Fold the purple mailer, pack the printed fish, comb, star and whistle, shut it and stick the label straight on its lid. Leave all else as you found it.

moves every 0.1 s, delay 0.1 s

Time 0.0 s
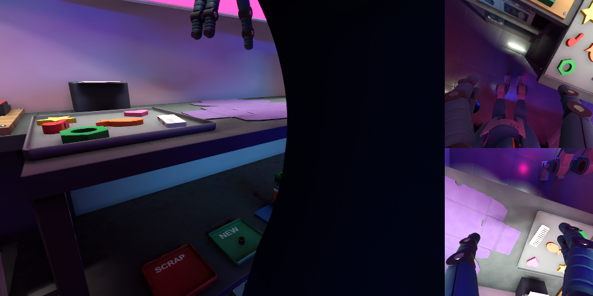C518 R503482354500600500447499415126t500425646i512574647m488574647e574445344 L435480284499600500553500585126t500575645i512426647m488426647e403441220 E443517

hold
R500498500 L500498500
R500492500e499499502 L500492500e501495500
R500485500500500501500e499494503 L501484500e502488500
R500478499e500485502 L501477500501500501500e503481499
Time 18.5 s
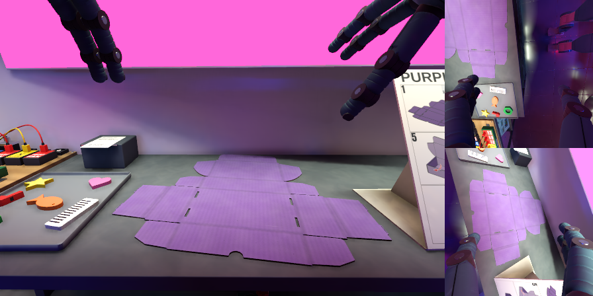C518 R543497325465575556527451583126t500425646i512574647m488574647e628456254 L465498298502599514485514402126t500575645i512426647m488426647e393449269 E500517

R510506476485502488500
R510503476486501488500
R509500477488500489500
R509499478488500490500
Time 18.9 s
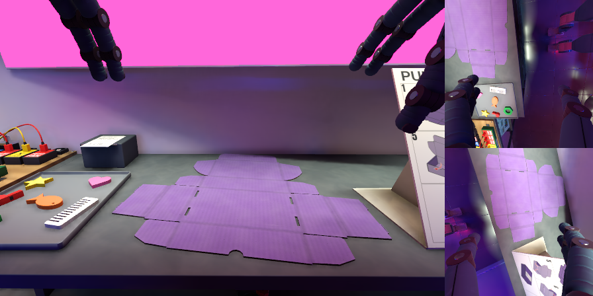C518 R548500313481591538523466591126t500425646i512574647m488574647e625453257 L465498298502599514485514402126t500575645i512426647m488426647e393449270 E500517

R509498480489499491500
R508498482491499492500
R507497485492499493500e494499506
R506497487493499493500e495500506
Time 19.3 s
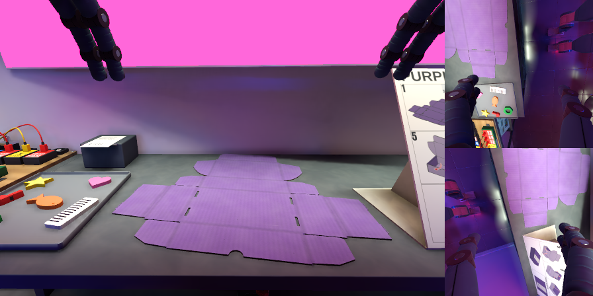C518 R552499304493597523518478596126t500425646i512574647m488574647e623451259 L465498298502599514485514402126t500575645i512426647m488426647e393449270 E500517

R505497489495499495500
R503498492496499496500
R502498495
R501499498499500499500
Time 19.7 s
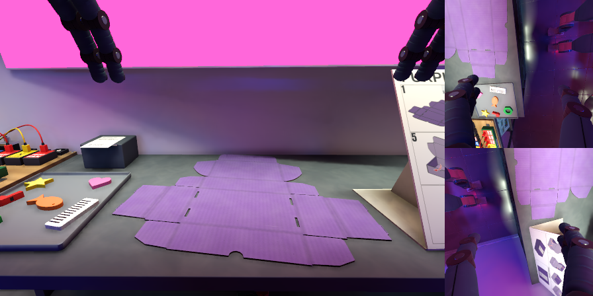C518 R554499299501599515515485598126t500425646i512574647m488574647e621451261 L465498298502599514485514402126t500575645i512426647m488426647e393449269 E500517

L500500500
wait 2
Lt500501499i500499499m500499499
Lt500508496i500492496m500492496
Lt500517489i500482490m500482490
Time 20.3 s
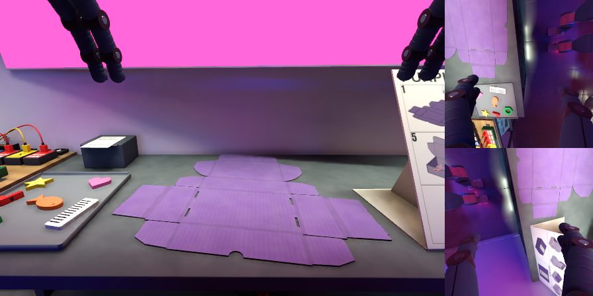C518 R555498298502599514515486598126t500425646i512574647m488574647e621450261 L465499298502599514485514402126t500576645i512426646m488426646e393449269 E500517

Lt500523483i500476485m500476485
Lt500520484i500479486m500479486
hold
Lt500505495i500494495m500494495
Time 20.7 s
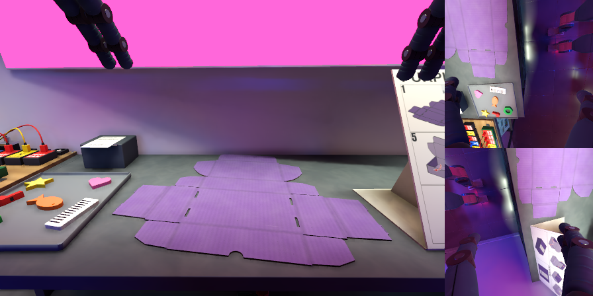C518 R555498298502599514515486598126t500425646i512574647m488574647e621450261 L465499298502599514485514402126t500599628i512401632m488401632e393449269 E500517

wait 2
Rt500499499i500502499m500502499
Rt500492496i500508496m500508496
Rt500482489i500518490m500518490
Rt500477483i500524485m500524485
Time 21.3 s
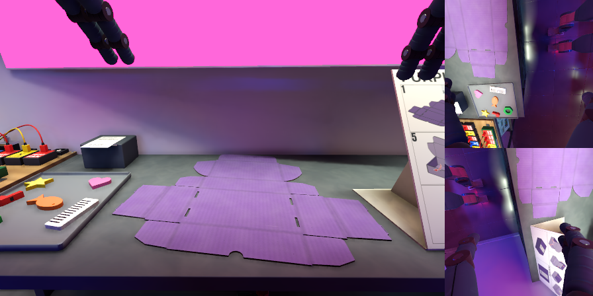C518 R555498298502599514515486598126t500423644i512576646m488576646e621450261 L465499298502599514485514402126t500602626i512398628m488398628e393449269 E500517

Rt500481484i500521486m500521486
Ri500513490m500513490
hold
hold
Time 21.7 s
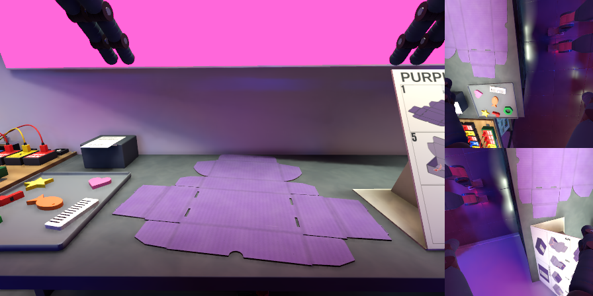C518 R555498298502599514515486598126t500400627i512600631m488600631e621450261 L465499298502599514485514402126t500602626i512397628m488398628e393449269 E500517

hold
R501511511t500508507i500492505m500492505 L499509512t500493506i500509505m500509505
R503523523t500512510i500487508m500487508 L497519526t500488510i500514508m500514508
R503534532t500512510i500487508m500487508 L497527536t500488510i500513508m500513508
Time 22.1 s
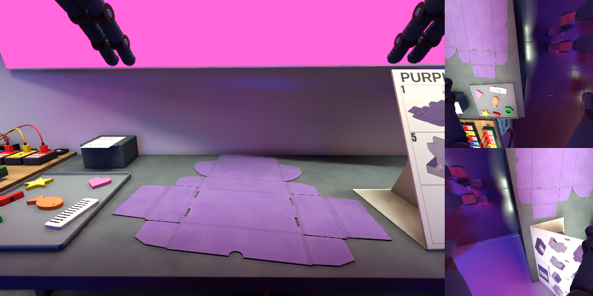C517 R555500300502599514515486598126t500400627i512601630m488601630e621451262 L465500301502599514485514402126t500601627i512400630m488400630e393451270 E500517

R504538537t500511509i500488508m500488508 L496530542t500489509i500512509m500512509
R504540538t500510508i500488508m500488508 L496532544t500489508i500511508m500511508
R504540538t500503502i500495503m500495503 L496533544t500496503i500505503m500505503
R504539538t500509504i500492504m500492504 L496533545t500491505i500508504m500508504
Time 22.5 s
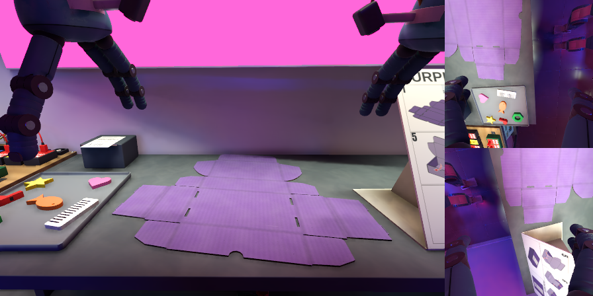C518 R556516315502599513515487598126t500414639i512585640m488585640e618460268 L463512318502599513485513402126t500586639i512415641m488415641e396459275 E500517

R504536536t500504502i500497502m500497502 L496533545t500498501i500504502m500504502
R503531529i500497502m500497502 L497531543t500497502i500503502m500503502
R502523522t500501501 L497529540t500494503i500505502m500505502
R501512512t500507503i500493503m500493503 L497523533t500480507i500515505m500515505e517511509
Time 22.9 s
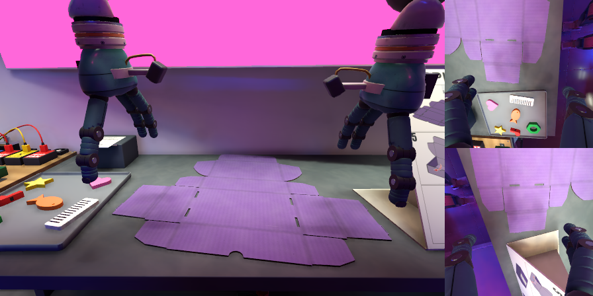C518 R558532330502599513515487598126t500420642i512579643m488579643e612469273 L461527337502599513485513402126t500581642i512421644m488421644e404468280 E500517

Rt500520507i500483506m500483506 L498518525501500499500t500499501i500501501m500501501
Rt500503501i500498501m500498501 L499509514t500506498i500496499m500496499
Rt500493497i500505498m500505498 L500503504t500510496
Ri500509497m500509497
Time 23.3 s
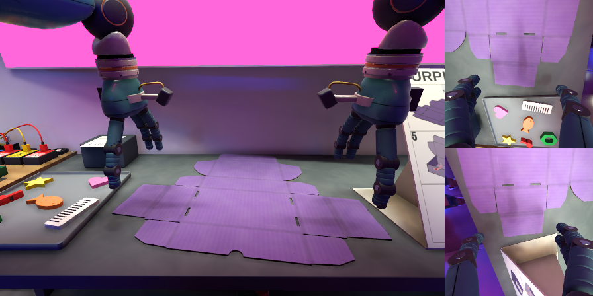C518 R558534334502599514515486598120t500432647i512569647m488569647e611471275 L459534348502599513485514402126t500575645i512426646m488426646e410472284 E500517

Rt500494498 Li500498499m500498499
hold
R501501500t500503502i500497502m500497502e499497500 L500501500t500496502i500503502m500503502
R502508503498500500500t500507504i500498501m500498501e497500502 L500507503498499501500t500493504i500502501m500502501
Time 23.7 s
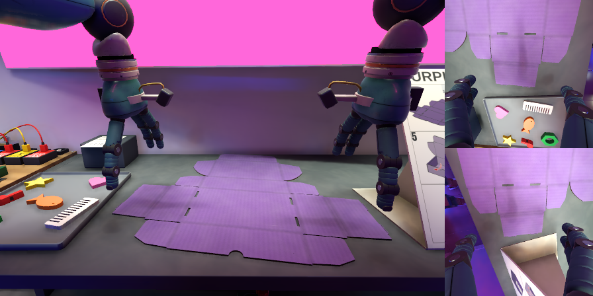C518 R558534333502599514515486598126t500421643i512578645m488578645e611471275 L459535348502599514485514402126t500579643i512422644m488422644e410472284 E500517

R503515507496500501500t500503502i500497502m500497502 L501515507496500501500t500497502i500503501m500503501
R504524509494500501500t500505502i500497501m500497501 L502523509494500501500t500495502i500504501m500504501
R504524510494500501500t500508502i500494502m500494502 L502524511493500501500t500491503i500508503m500508503
R504526509494500501500t500499499i500499500m500499500 L501526510494500501500t500501500i500500501m500500501
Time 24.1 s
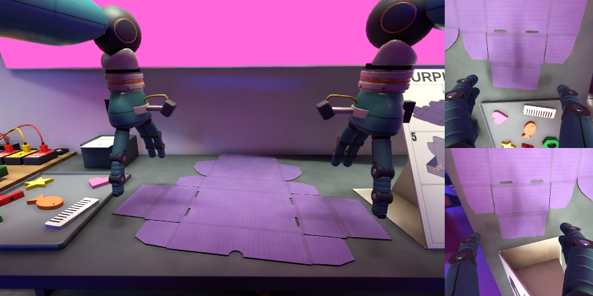C518 R559541336501600508515492599126t500426646i512575646m488575646e608474276 L460541351501600508485508401126t500574646i512426646m488426646e415476286 E500517

R504526508495500501500 L501526508495500501500i500498500m500498500
R502523505497500500500 L500522505t500506498
R501520503498500500500 L500519502499500500500
R500515501 L500515501
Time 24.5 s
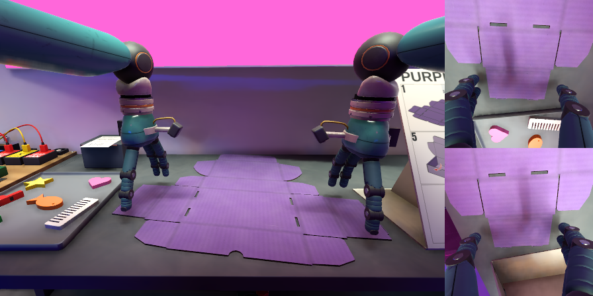C518 R561552339500600500515500599126t500426646i512573647m488573647e603480279 L460551354500600500485500401126t500574646i512426647m488426647e426482288 E500517

R500512500 L500512500
R500507498501499500500 L500506497
R500502497 L500502493500499500500
R500499495500498500500 L499500488500498500500
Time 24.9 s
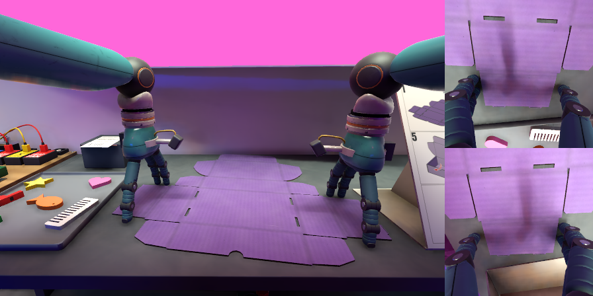C518 R561557339500600500514500599126t500425645i512573646m488573646e603483279 L460557354500600500485500401126t500575646i512426647m488426647e427485288 E500517

R500500492500498500500 L498500484500497500500
R500500489500497500500 L499500480500497500500e478495495
R501500488500497500500 L499500477499497500500i500501500
R501500488500496500500 L499500475499496500500
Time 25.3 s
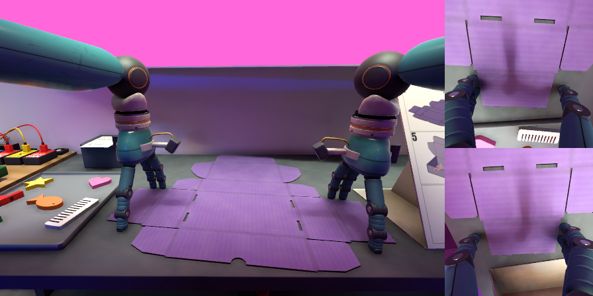C518 R561557336500600500511500599126t500425645i512574646m488573646e605483278 L460557347500600501489501401126t500575646i512425646m488426647e419484286 E500517

R501500488500496500500 L499500474499496500500
R500500488499496500500 L499500474500496500500
R500500488499497500500e506495496 L499500476500497500500
R500500489500497500500 L499500479499497500500
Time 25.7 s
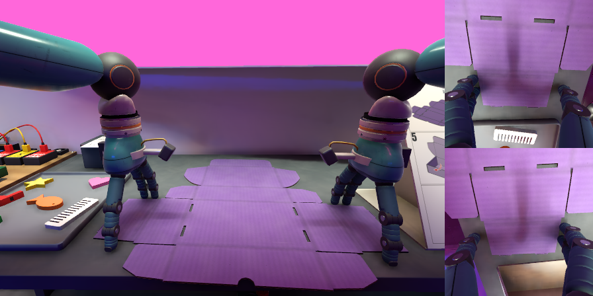C518 R561557330500600500505500600126t500425645i512574646m488574646e609482275 L459557336500600501495501400126t500575646i512426646m488426647e409483282 E500517

R500500491500497500500 L499500482499497500500
R500500494 L500500487
R500499496 L500499492500499500500
R500497498 L500497496
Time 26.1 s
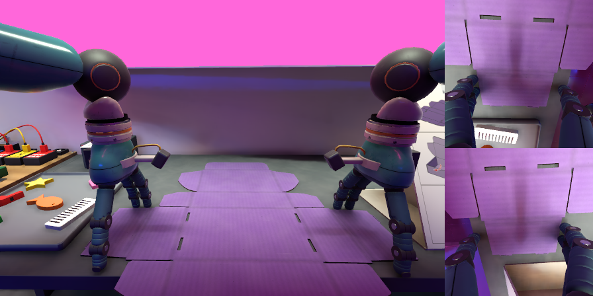C518 R561557327500600500501500600126t500425645i512574646m488574646e611481274 L459557328500600500499500400126t500575646i512425646m488426647e404483280 E500517

R500493499500499500500 L500493499
R500486500 L500486500
R500483501 L500482501
R500488501 L500488500e500490501
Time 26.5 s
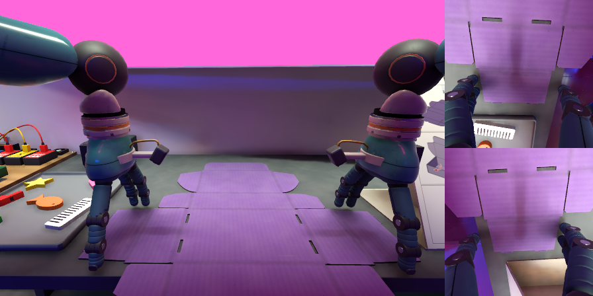C518 R561554326500600500500500600126t500425645i512574646m488574646e612479273 L459554327500600501499501400126t500575646i512426646m488426647e403481279 E500517

L500497500499500500500e501495501
hold
hold
hold
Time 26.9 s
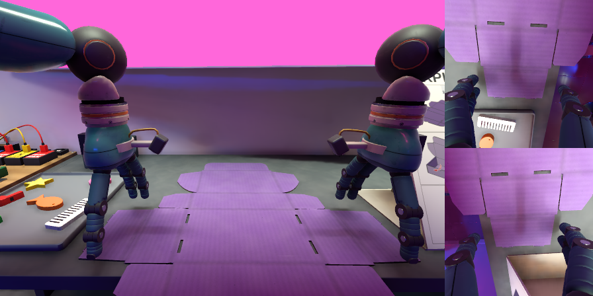C518 R561551326500600500501500600126t500425645i512574646m488574646e612478273 L459551327500600500499500400126t500575646i512426646m488426647e403479280 E500517

Re501509499
Re501519497
Re500524496
Re499524495
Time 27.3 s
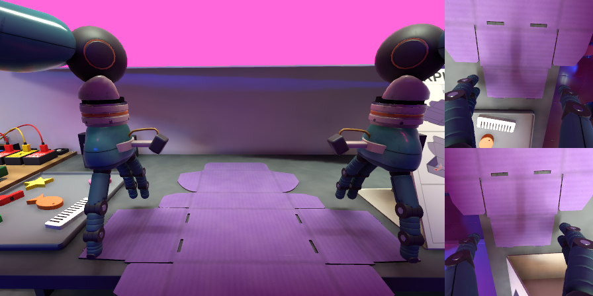C518 R561551326500600500500500600126t500425645i512574646m488574646e612482273 L459550327500600500499500400126t500575646i512426646m488426647e403479280 E500517

Re498526496
R500500500e496526496
Re495525496
R500499501e493524496
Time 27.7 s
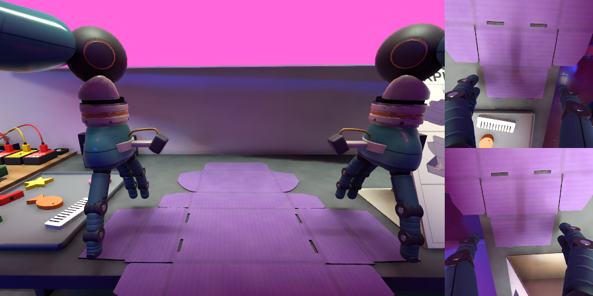C518 R561551326500600500500500600126t500425645i512574646m488574646e611493271 L459550327500600500499500400126t500575646i512426646m488426647e403479280 E500517

R500501500e492526496
R499500493504500500500t500508500i500491500m500492500e501519490 L506499501500507500500t500499500i500501500m500501500
R497500478511500501500t500512500i500487500m500487500e519510478 L519496504500522500500
R496498465518500502500t500512500i500488500m500488500 L529494507500533500500t500499500m500501500
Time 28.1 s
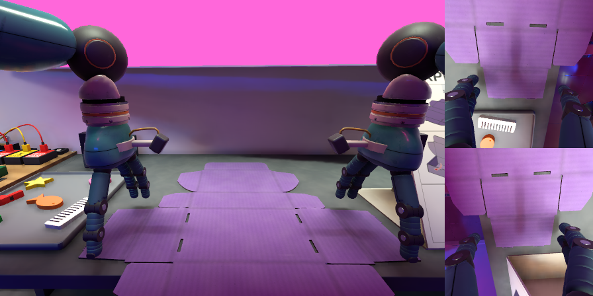C518 R561551325500600502500498600126t500427646i512572647m488572647e610503268 L460550327500600500495500400126t500575646i512426646m488426647e404479280 E500517

R494500455521499502500t500509500i500488500m500488500 L531495507500535500500
R492500453523499502500t500506500i500488500m500488500e527514454 L529495506500534500500
R489502456523499502500t500505500i500488500m500488500e520517456 L526495506500531500500
R486504460523499503500t500506500i500488500m500488500e513522458 L524496506500529500500
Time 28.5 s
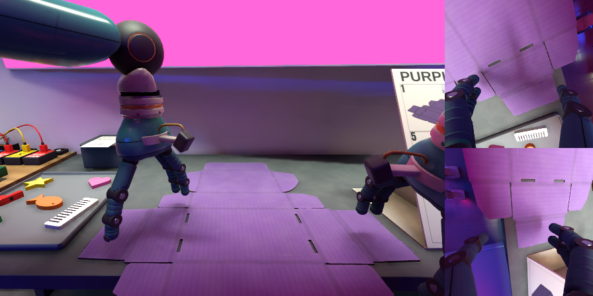C518 R559551308498595532500468595097t500441646i512555647m488555647e623507251 L472548330500600500448499415126t500574646i512427646m488427647e415479285 E500517

R481505468521497503500t500507500i500488500m500488500e495547453 L521499505500525500500
R480503483516496503500t500508500i500488500m500488500e467576445 L515499503500517500500
R491504495510501501500t500509500i500488500m500488500e445582437 L509500502500511500500
R498508497507503500500t500509500i500488500m500488500e443562442 L506502502500508500500
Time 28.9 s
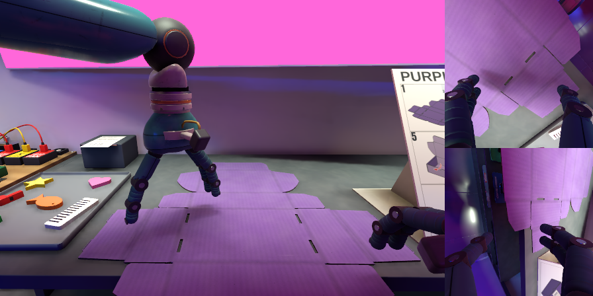C518 R551552296492581559498441581075t500449646i512541647m488541647e620527230 L481547333499600499421499439126t500574646i512427646m488427647e423478288 E500517

R496507497507502499500t500509500i500488500m500488500e452540452 L506501502500508500500
R494508497507501499500t500509500i500489500m500489500e466524464 L507503501500508500500
R493506497507500500500t500511500i500495500m500495500e483510475 L507501502500508500500
R491507497507500500500t500512500i500496500m500496500e494503480 L507502502500508500500
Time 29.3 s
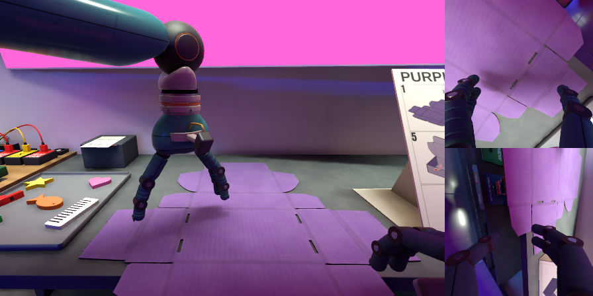C518 R549555294493574567500433574051t500459646i512527647m488527647e600547209 L484547333499600499414499449126t500574646i512427646m488427647e427479289 E500517

R490506497507500500500t500513500e496501482 L507501502500508500500
R488506498507500501500t500506499i500494499m500494499 L508502502500510500500
R477508505507499501500t500503499i500499500m500499500 L517507503500520500500
R463508514507499501500t500507498i500496499m500495499 L526512506500530500500
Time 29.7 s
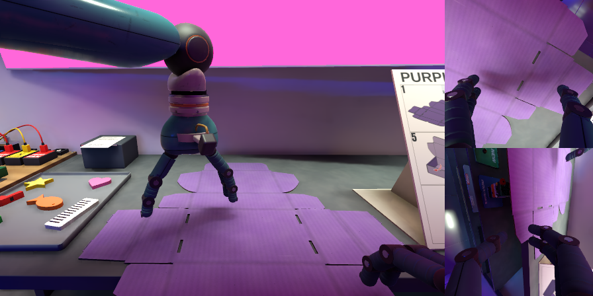C518 R545558293493567574500426567033t500473646i512523646m488523647e597548201 L488548334498600499408498461126t500574646i512427646m488427647e431479289 E500517

R462504518505500500500t500503500i500502500m500502500 L525516506500528500500
R470500516502500500500 L516519504500519500500
R482493509499498501500 L507519502500510500500
R495485503497497503500 L502517500
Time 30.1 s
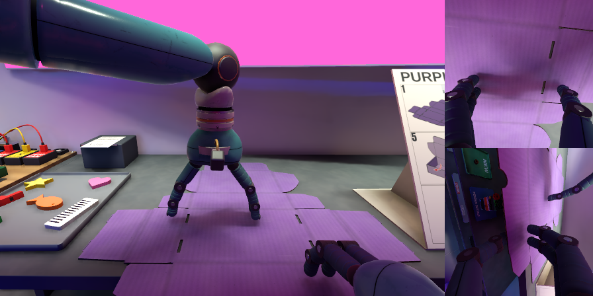C518 R530560300492561579500421562028t500476645i512522646m488522646e584553206 L497555336498600500400498498126t500574646i512427646m488427647e442484289 E500517

R501481503493494506500 L500514499
R503482506488491508500
R503480510486489511500
R503479513485489512500t500505499 Li500501501
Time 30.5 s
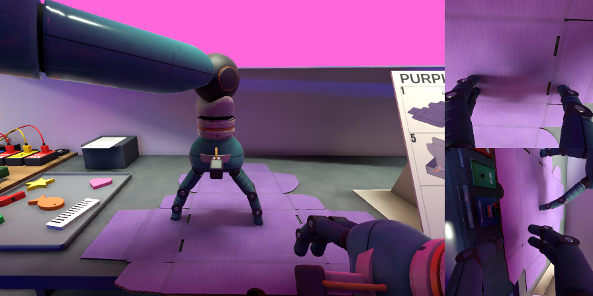C517 R529554301481568570501428570034t500472646i512523646m488523646e585552215 L498557337500600501400500501126t500575645i512427646m488427646e442485289 E500517

R503481518485489513500
R503483522484490514500t500508498 Lt500498501m500501501
R503487525484491515500t500509498
R503491527485492515500
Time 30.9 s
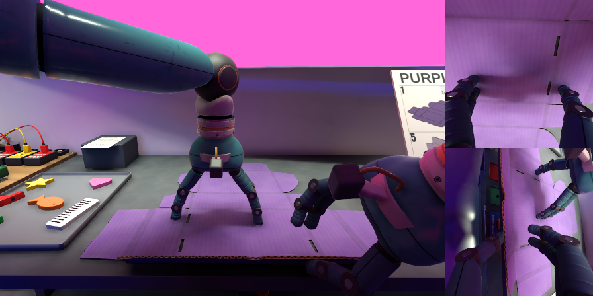C517 R529546307457576548501447585035t500471647i512523646m488523646e587548231 L498557337500600500400500501126t500575645i512427646m488427646e442485290 E500517

R502495528486495510500t500510497 Lt500497501
R502499528486498504500t500510497
R501503526489500501500t500510497
R501506524492501500500 Lt500497501
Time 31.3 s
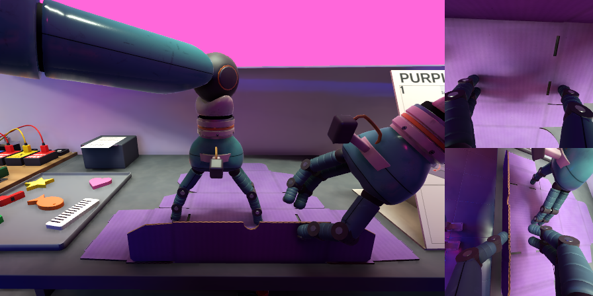C517 R530544317442577527500467594032t500474646i512523646m488523646e585543245 L498557338500600501400500501126t500575645i512427647m488427647e442485290 E500517

R501509520494501499500t500508498
R501511517495501499500 Li500501501
R502509513
R502506507499501499500t500505499 Lt500496502
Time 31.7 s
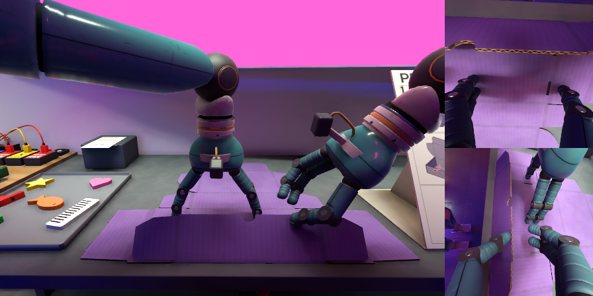C517 R530546325442579519500477597028t500478645i512523646m488523646e583539253 L498557338500600501400500501126t500575645i512426647m488426647e442485290 E500517

R501499496502501499500t500504499 Lm500502501
R501493486506501499500
R501492476511501499500t500502499 Lm500503500
R501495470515501499500t500501500 Li500502500
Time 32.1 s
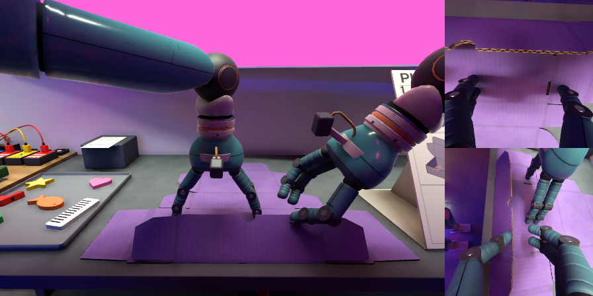C517 R530545323443579522501473596026t500480644i512523646m488523646e584540251 L498557337500600501400500501126t500575645i512426647m488426647e442485289 E500517

R500501469517503493500t500499500
R499505472516506488500t500498501 L500511498
R498503482511505491500t500497501 L500502498i500502501m500502501e502496501
Rt500496501 L500492498t500495501e501490502
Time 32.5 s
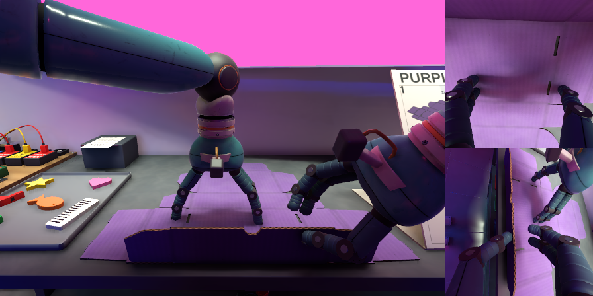C517 R530545310452576543501451587026t500480644i512523646m488523646e588547235 L498557337500600500400500501126t500575645i512427646m488427646e442485290 E500517

L500490499m500502502
Lt500500499m500500501
R500502499 Lt500503499i500499500m500499500
L500501500500500500500
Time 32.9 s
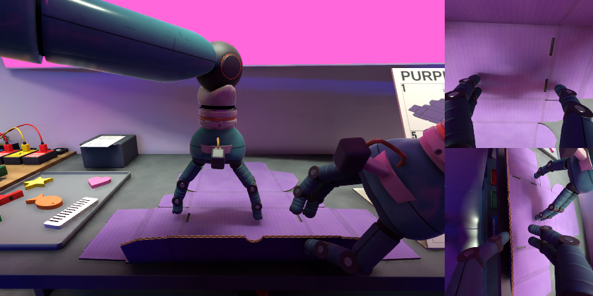C518 R529544308455576547501448585030t500476645i512523646m488523646e588547233 L498553337498600500400498501125t500570646i512428647m488428647e442482290 E500517

L500501500t500502500
Lt500501500
R500502500
R500503500
hold
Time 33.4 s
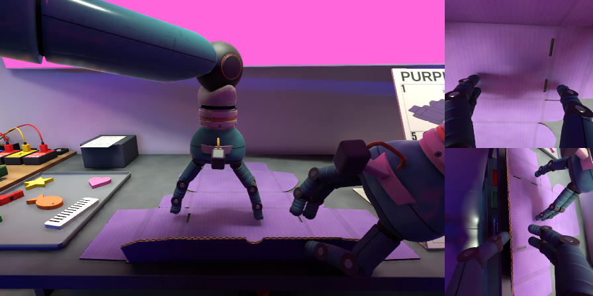C518 R529544308455576547501448585030t500476645i512523646m488523646e588547233 L498553337498600500400498501126t500574646i512427647m488427647e442482290 E500517

hold
hold
R493503498497502496500 L500488500t500492500i500507500m500507500
R486506497493504492500 L498474502500500499500t500488500i500511500m500512500
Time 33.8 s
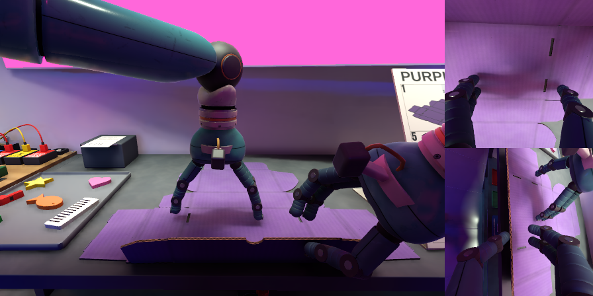C518 R529545308455577546501448586030t500476645i512523646m488523646e588547232 L497553337498600500400498501126t500574646i512427647m488428647e442482290 E500517

R480507497492505490500 L487467509502500492500t500489500i500511500m500511500
R477508497492506488500 L476470516504500484500t500492499i500510499m500510499
R473505497494506487500 L465477523506500478500t500494500i500510500m500511500
R471503498496506488500 L460485528507500474500t500494500i500511500m500511500
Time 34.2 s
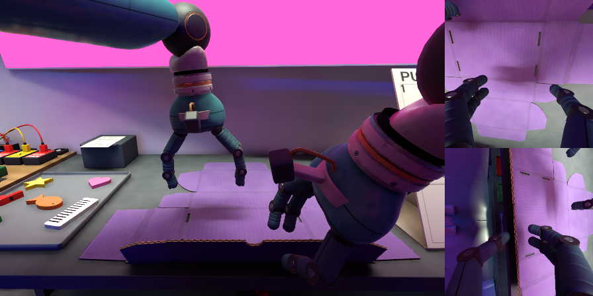C518 R521548307472587540500458591030t500476645i512523646m488523646e580546242 L491539342514599505401514501101t500560646i512442647m488442647e431477289 E500517

R472503499497505489500 L457490530507500471500t500494500i500511500m500512500
R473501499498504490500e477487525 L457493530508499471500t500493500i500511500m500511500e455521478
R475500499499503491500e492478532 L460500529508499473500t500492500i500511500m500511500
R479501500500503492500e501472537 L465507526507500476500t500492500i500511500m500512500
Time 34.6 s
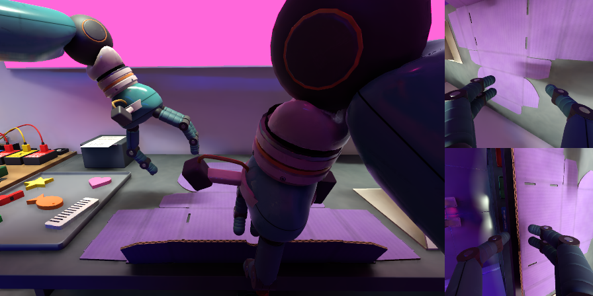C518 R509549306490592539500461592030t500476645i512523646m488523646e568541253 L473534354553584516415553505080t500552646i512455647m488456647e407484281 E500517

R484502500499503494500e501473532 L472513521505500481500t500492500i500512500m500512500
R488501500499502496500e499478524 L480511515504500486500t500491500i500512500m500511500
R493500500500501498500e499487513 L489506508503500492500t500491500i500505500m500505500
Lt500489500i500505500m500504500
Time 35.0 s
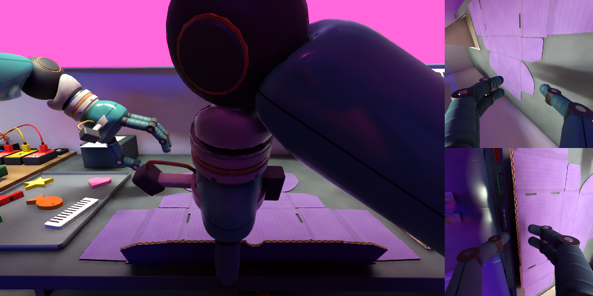C518 R503549306500592539500461592030t500476645i512523646m488523646e567530267 L462538362572566522431572510056t500542646i512468647m488469647e404494277 E500517

Lt500488500
Lt500493498i500508498m500508498
Lt500497500i500502500m500501500
Lt500494499i500505499m500504499
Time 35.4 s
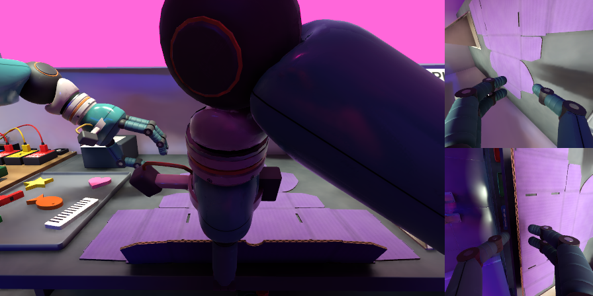C518 R503549306500592539501461592030t500476645i512523646m488523646e567529268 L462538363573565522432573510040t500531645i512474646m488474646e404496277 E500517

R500499500 Lt500498501i500498501m500497501
Li500498500
hold
Lt500501500m500499500
hold
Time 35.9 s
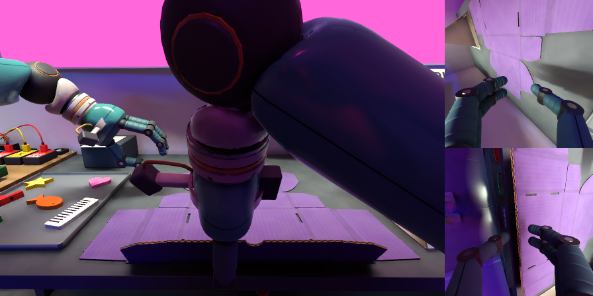C518 R503549306500592539501461592030t500476645i512523646m488523646e567529268 L462538363573565522432573510040t500529646i512472646m488472647e404495277 E500517

hold
Rt500505500i500496500m500496500
hold
Ri500496500m500496500
Rt500505500i500496500m500496500
Ri500496500m500496500
